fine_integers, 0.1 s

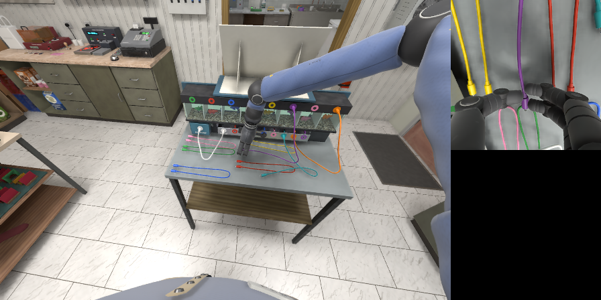R 769 -8 31, 3 11 -99, -98 18 -1, 4, tips 0 -16 159, 15 6 160, -15 14 160. Base. Camera 137 6 707, 68 9 -73, 13 -99 0
76868,-838,3084,-19521,23446,982,364,0,-1587,15857,1517,632,16000,-1517,1420,16038,0,0,0

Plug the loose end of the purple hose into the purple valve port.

76740,-1112,4278,-19548,23473,998,0,0,-1275,15708,1517,421,15858,-1517,1088,15843,3,6,5
